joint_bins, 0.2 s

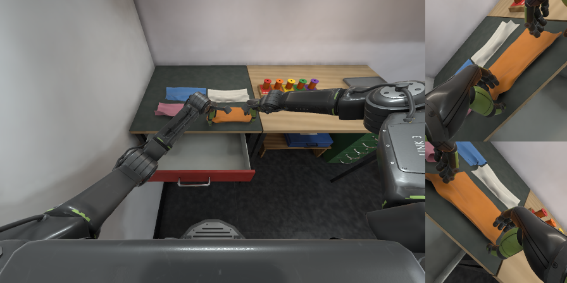R joints 91 31 -124 74 -117 27 -126, 637 -185 861, 4 0 -100, 97 24 4, 43, tips 15 18 124, 21 76 125, 4 76 125, -13 77 121, -28 78 110. L joints 48 3 -44 66 17 -66 26, 627 3 857, 3 -1 -100, -97 25 -4, 43, tips 15 -18 124, 21 -76 125, 4 -76 125, -13 -76 122, -27 -78 109. Torso joints 447. Base. Head 0 54. Camera 98 -1 1406, 58 0 -81, 0 -100 0

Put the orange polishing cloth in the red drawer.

125 126 128 122 129 125 126 115 128 128 128 128 128 128 128 128 128 128 128 128 128 128 128 129 126 128 121 128 133 127 116 128 128 128 128 128 128 128 128 128 128 128 128 128 128 128 128 128 128 128 128 128
